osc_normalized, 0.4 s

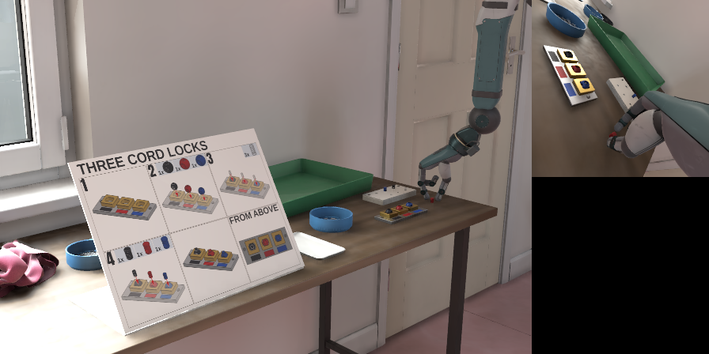R 457 -87 20, 0 0 -100, 97 -25 0, 5, tips 15 32 124, 15 61 126, 6 44 74. Base. Camera 551 1752 563, 18 -95 -27, -98 -18 0

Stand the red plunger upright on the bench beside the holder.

[-0.001, 0.000, -0.008, 0.000, 0.000, 0.000, 1.00, -0.003, 0.030, 0.001, 0.008, -0.039, -0.001, 0.000, 0.000, 0.000, 0.000, 0.000, 0.000]
